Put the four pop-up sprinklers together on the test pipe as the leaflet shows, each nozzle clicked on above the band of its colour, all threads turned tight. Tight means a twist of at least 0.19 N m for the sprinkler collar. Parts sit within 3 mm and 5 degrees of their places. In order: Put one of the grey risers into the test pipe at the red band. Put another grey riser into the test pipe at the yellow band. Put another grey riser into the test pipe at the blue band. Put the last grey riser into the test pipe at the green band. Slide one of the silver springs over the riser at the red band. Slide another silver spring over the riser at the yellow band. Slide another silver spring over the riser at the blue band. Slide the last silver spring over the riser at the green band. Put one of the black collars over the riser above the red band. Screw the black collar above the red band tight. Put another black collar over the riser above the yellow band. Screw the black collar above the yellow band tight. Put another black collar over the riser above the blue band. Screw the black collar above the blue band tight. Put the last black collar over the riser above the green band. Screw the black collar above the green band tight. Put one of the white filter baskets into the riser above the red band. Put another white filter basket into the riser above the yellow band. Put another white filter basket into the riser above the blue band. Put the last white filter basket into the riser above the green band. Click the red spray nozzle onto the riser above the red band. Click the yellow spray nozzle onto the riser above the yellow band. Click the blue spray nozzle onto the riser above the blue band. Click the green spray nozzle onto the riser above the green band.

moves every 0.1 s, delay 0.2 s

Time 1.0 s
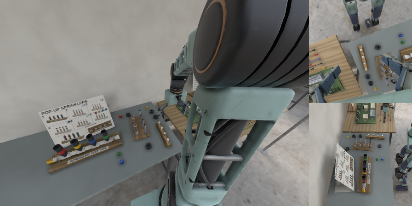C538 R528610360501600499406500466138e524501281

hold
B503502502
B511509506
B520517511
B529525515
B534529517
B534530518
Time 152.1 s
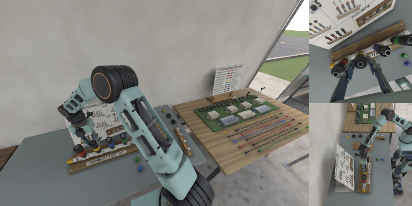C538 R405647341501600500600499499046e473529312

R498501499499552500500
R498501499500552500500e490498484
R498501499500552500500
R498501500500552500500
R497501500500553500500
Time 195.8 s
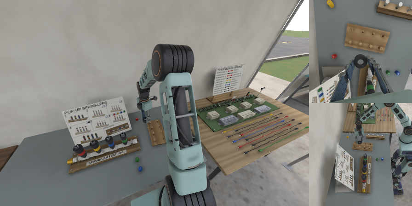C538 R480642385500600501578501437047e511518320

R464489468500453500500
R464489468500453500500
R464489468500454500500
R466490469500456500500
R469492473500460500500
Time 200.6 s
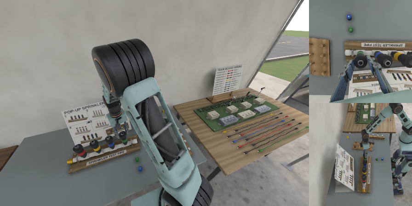C538 R447644356501600500409501459047e484516301

R498502500500555501500
R499502500500554501500
R499502500500555501500
R499502500500555501500
R499502500500554501500
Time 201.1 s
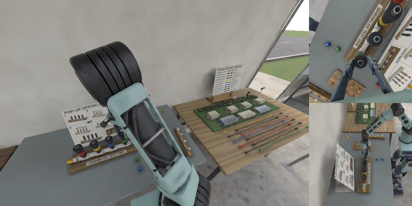C538 R447645356501600500417501557047e478517296

R499502500500554501500
R499502500500554500500e483507488
R499502500499554500500
R499502500499555500500
R499502500499554500500
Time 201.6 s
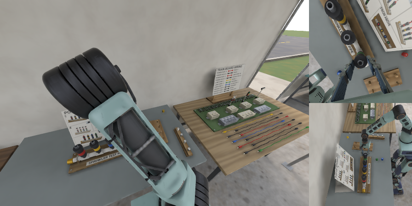C538 R447645356500600500505500600047e471520290

R499502500499554500500
R499502500499550500500
R499502500499531501500
R499502500499511501500
hold
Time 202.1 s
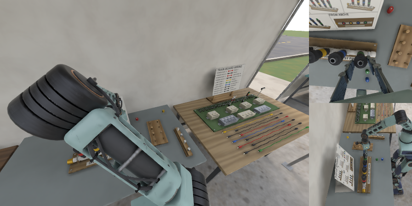C538 R447645356501600501585499553047e464524285

hold
R499502500499500501512
hold
hold
hold
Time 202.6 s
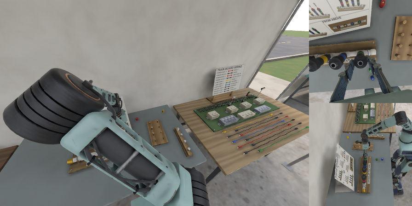C538 R447645356500600500587500549055e464525285

R500500500500496500500
R500500500501477500500
R500500500501457500500
R500500500500448500500
R499499501501447500500e512493509
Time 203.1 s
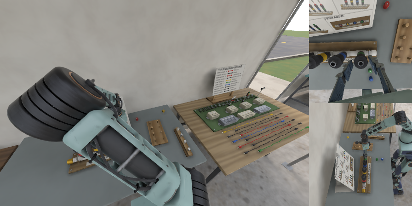C538 R447645356500600500573500569059e467523287

R500499500501446500500
R500500499501446500500
R500500500500447500500
R500500500500447500500
R500500500500446500500
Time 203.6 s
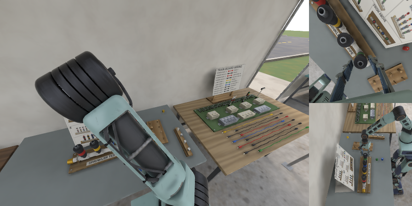C538 R447645356500600500479500598059e474519293

R500499500501447500500
R500499500501447500500
R500500500500447500500
R500500500500446500500
R500500500500447500500
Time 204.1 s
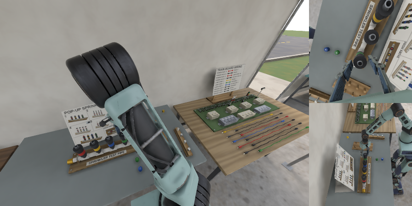C538 R447645356500600500405500532059e481517299

R500500499500447500500
R500500500501446500500
R500500500501447500500
R500500500500447500500
R500500501500447500500
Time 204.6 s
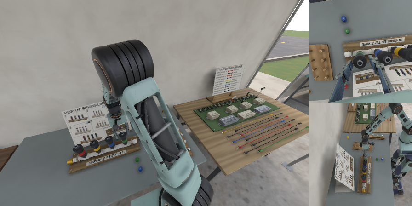C538 R447645356500600500423500436059e488516304

R501500501500446500500
R500500500501446500500e508500506
R500500500501448500500
R500500499500448500500
R501500500500446500500
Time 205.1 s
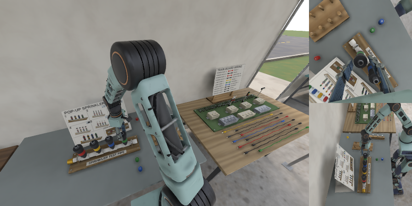C538 R447645356500600500515500401059e493516308

R500500500501446500500
R500500500501447500500
R500500500500447499500
R500500500500447499500
R500501500500447500500
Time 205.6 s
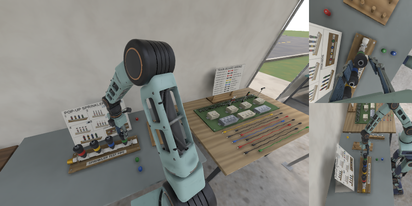C538 R447645356500600500592500462059e499517314

R500500500500448500500
R501500500500447500500
R500500500500451500500
R500500500500469500500
R500500500500490500500
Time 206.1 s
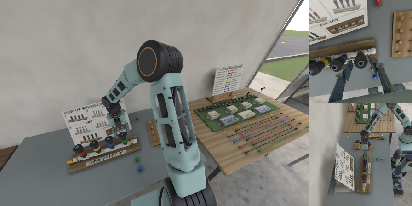C538 R447645356500600500581500558059e506519321

hold
hold
hold
hold
R500500500500500500477
hold
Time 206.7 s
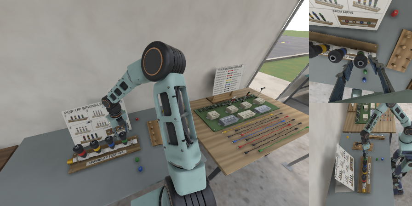C538 R447645356500600500570500572059e507520321

hold
hold
hold
hold
R500501499500512501500
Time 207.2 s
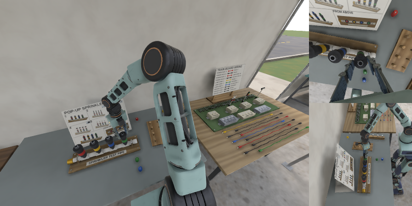C538 R447645356500600500570500572046e507520321

R500501499500534501500
R499501500499549500500
R499501500499553500500
R499501500499554500500e485495486
R499501499500554501500
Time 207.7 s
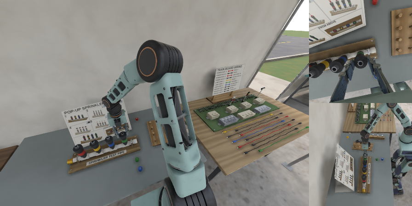C538 R447645356500600500599500515046e502518317

R499501499500554501500
R499501500500553501500
R499500500499553501500
R499500500500553500500
R498500500500554500500
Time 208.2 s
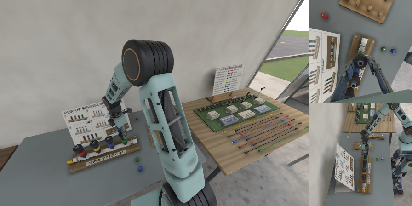C538 R447645356500600500572500430046e497516312

R498500500500554500500
R498501500500554501500
R498501500500554501500
R498501500499554501500
R498501500499554501500
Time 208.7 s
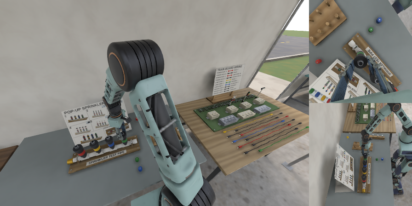C538 R447645356500600500468501405046e490516306

R498501500499553501500
R498501500499554501500
R498501500499553501500
R498501500499553501500
R498501500499553501500e486503490
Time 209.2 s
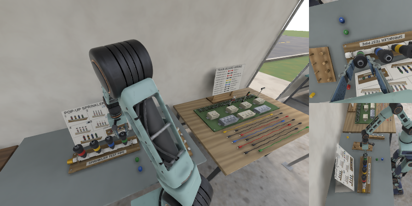C538 R447646356501600501405501469046e485516302

R498501500499553501500
R499501500500553501500
R499501500500554501500
R499501500500554501500
R498501500500554501500
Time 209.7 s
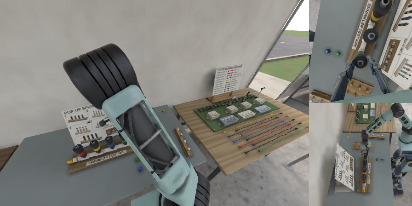C538 R447646356501600500431500572046e477518295

R498501500500554500500
R499502500500554500500
R499502500500553500500
R499502500499554500500
R499502500499554500500e482511488
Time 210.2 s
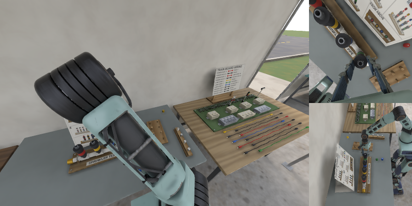C538 R447646356500600500526500597046e470521290

R499502500499553500500
R499502500499541500500
R499502500499519500500
hold
hold
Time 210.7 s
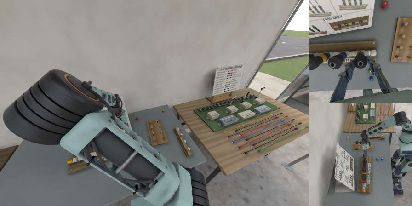C538 R447646356501600501587499549046e463526284

R499502500500499501513
hold
hold
R500501500499500500500
R500500500499496500500
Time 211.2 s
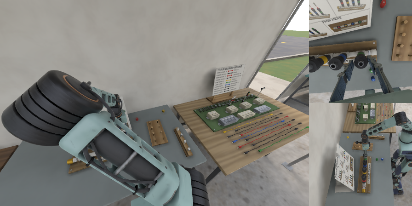C538 R447646356500600501587500549059e463525284

R500500500500477500500
R500500500501457500500
R501499500501448500500
R501499500501446500500
R500500500500446500500
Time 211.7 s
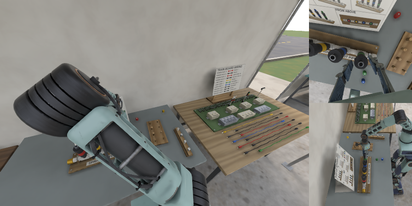C538 R447646356500600500549500587059e467523288

R500500500500447500500
R500500500501447500500
R500499500501447500500
R500499500500447500500
R500500500500447500500
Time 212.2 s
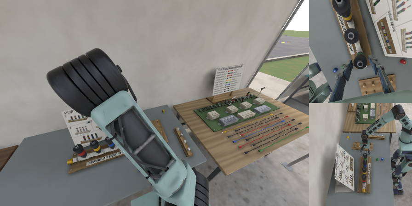C538 R447646356500600500450500587059e475519294

R500500500501446500500
R500500500501447500500
R500500500500446500500
R500500500500447500500e509499508
R500500500500447500500
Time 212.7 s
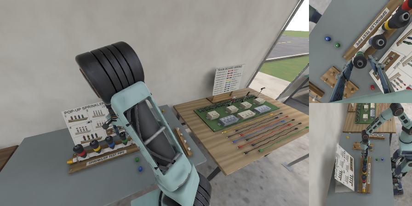C538 R447646356500600500400500503059e482517300

R500500500501446500500
R500499501501446500500
R500499500500446500500
R500500499500447500500
R500500500501448500500
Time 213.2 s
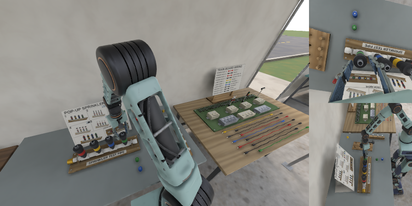C538 R447646356500600500447500415059e488516305

R500500500501447500500
R501500500500447499500
R501500500500446499500
R500500500500447500500
R500501500500447500500
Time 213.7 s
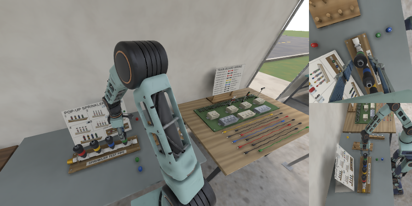C538 R447646356500600500544500410059e494516310

R500501500500446500500
R500500500500447500500
R500500500501446500500
R500500500501448500500e509502508
R500500499500447500500
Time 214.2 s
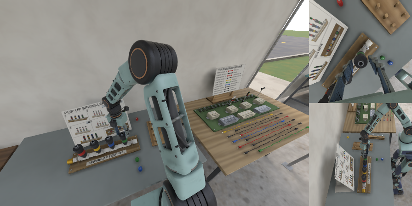C538 R447646356500600500600500491059e501518316

R500500499500446500500
R501500500500450500500
R500500500500470500500
R500500500500490500500
R499500500
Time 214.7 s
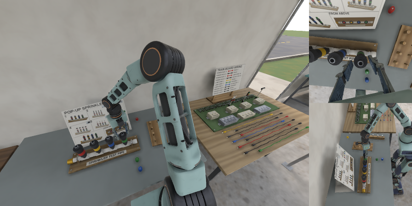C538 R447646356500600500571500571059e506520321

hold
R500500500500501500477
hold
R500500500
hold
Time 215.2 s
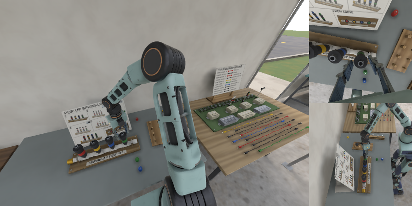C538 R447646356500600500570500572049e506520321

hold
hold
R499500500500503500500
R499501500499522500500
R499501500499542501500
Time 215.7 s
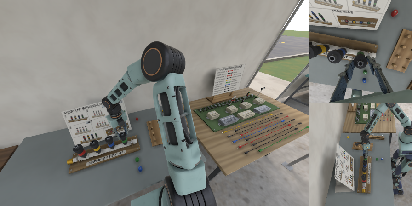C538 R447646356500600500571499570047e506520321

R499501500500550501500
R499501500500552501500
R499500500500552501500
R499500500500553501500
R499500500500553501500
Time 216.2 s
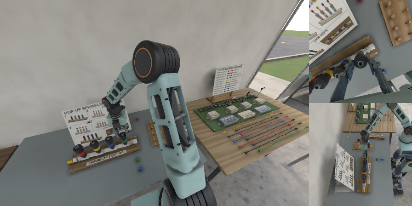C538 R447646356501600500599499488047e500518316

R499500500500552501500e487497487
R499500500500552501500
R499500500500552501500
R499500500500552501500
R498500500500551500500
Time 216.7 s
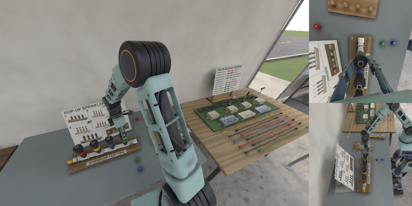C538 R447646356500600500543500410047e494516310

R498500500500551500500
R498500500500552501500
R498500500500552501500
R498500500500552501500
R498500500499552501500
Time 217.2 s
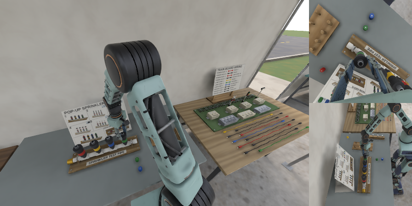C538 R447646356501600500448500415047e488516305

R498500500499552501500
R498500500499552501500
R498500500500553501500
R498501500500552501500e487503489
R499501500500552501500
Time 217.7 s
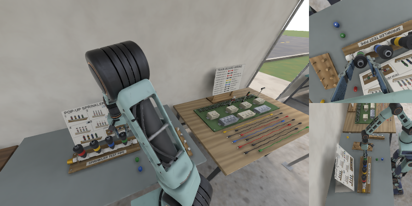C538 R447646356501600500401501487047e484517301

R499501500500552501500
R499501500500553501500
R499501500500552501500
R499501500500552501500
R499501500500553501500
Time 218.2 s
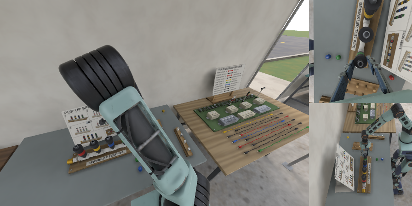C538 R447646356501600500443500582047e476519295

R499501500500552500500
R499501500499551500500e483508488
R499501500499552500500
R499501500499551500500
R500501500499547500500
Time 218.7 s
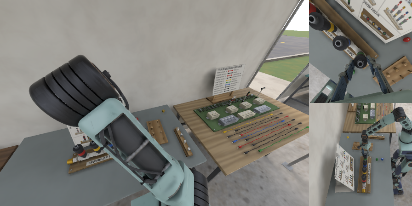C538 R447646356500600501537499593047e468522288

R501501499498541500500
R500501499499534500500
R500501498499520500500
hold
hold
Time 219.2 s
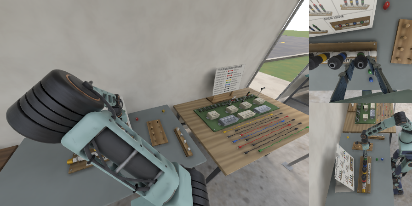C538 R447646356500600501586500552046e463526285

R500501498499500500513
hold
hold
hold
R500499500
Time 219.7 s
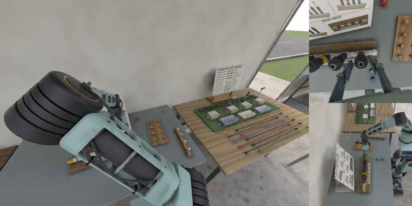C538 R447647356500600500587500550059e462526285

R500493500
R501486500
R503476500500499500500
R507471501500495500479
R520481504500483500500
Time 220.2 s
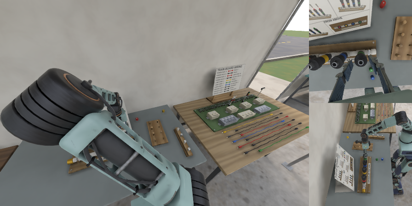C538 R447642355500600500587500550059e464525284

R534497506500471500500
R544507508501464500500
R549510508501460500500
R550511507500459499500
R550511508501458499500
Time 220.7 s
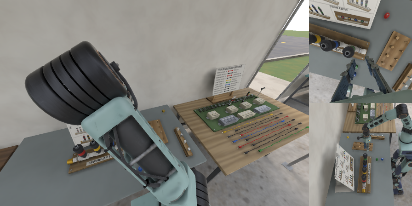C538 R467638359500600500548500588038e478515289

R549511508501458500500
R550510508501459500500
R550511508501458499500
R549511508500458499500
R549510508500459499500
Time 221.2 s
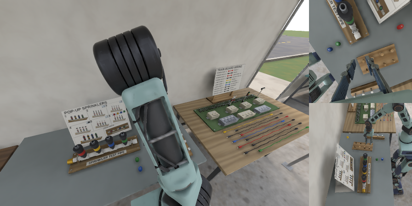C538 R495644363500600500470500595038e493512300

R550510508501459499500
R549511508501459499500
R551511509501458499500
R551511509501457499500
R550511508501458499500
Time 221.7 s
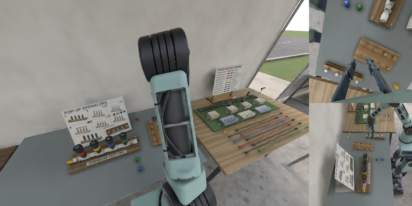C538 R522651367500600500411500545038e509513312

R551511508500458499500
R550511509500458499500
R545511507500463499500
R538512505501469499500
R523515504501480500500
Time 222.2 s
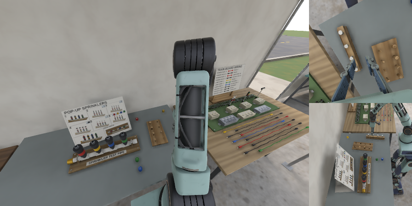C538 R549657372500600499405500470038e527518321

R509517502501492500500
R501513500500498499500
R500507499
R500502500
hold
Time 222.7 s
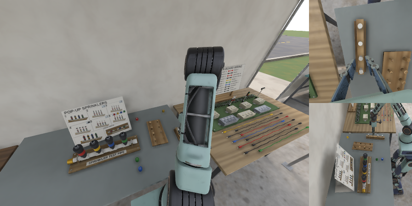C538 R555664373500600500412500453038e534522325

hold
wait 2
R500506499
R500511499
R500513500
R499510500
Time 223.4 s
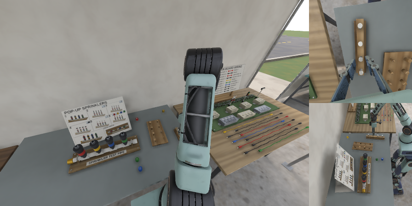C538 R555667372500600500412500453038e534523327

R499506499
hold
R500500500
R500500500500500500475
hold
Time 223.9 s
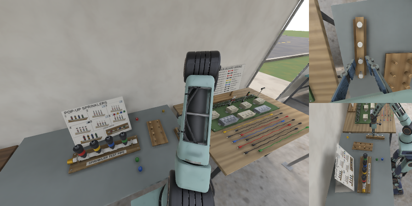C538 R555669372500600500412500453038e535525329

hold
hold
hold
hold
R500500500500500500496
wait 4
R500492500
R500483500
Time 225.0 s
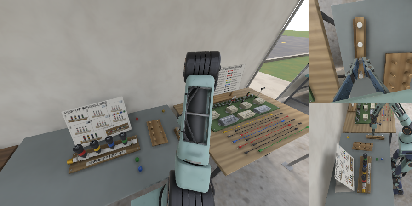C538 R555669372500600500412500453016e535525329

R498469499e490483482
R494459498e486478474
R483455496e483477469
R472459494e482478468
R461467491e481481470
